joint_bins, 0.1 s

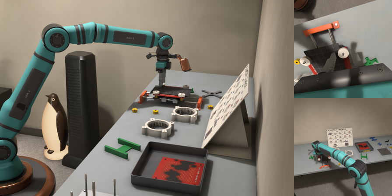R joints -7 25 75 0 80 37, 900 96 86, 0 0 -100, 51 86 0, 46. Base. Camera 358 -1676 687, 23 91 -35, 97 -24 2

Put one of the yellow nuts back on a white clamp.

131 123 133 129 127 89 93 128 128 128
